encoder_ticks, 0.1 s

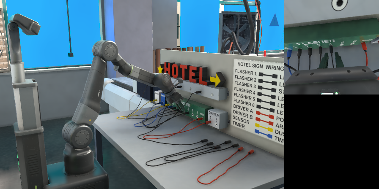R joints -10 31 82 -12 32 19, 688 18 955, 58 -1 -81, -2 -100 0, 21. Torso joints 337. Base. Camera -210 -1261 1383, 44 87 -21, 89 -45 -2
1938,2397,2987,1917,2415,2260,21,337,0,0,2048

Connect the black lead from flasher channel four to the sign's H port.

1934,2327,3021,1923,2452,2255,21,337,0,0,2048
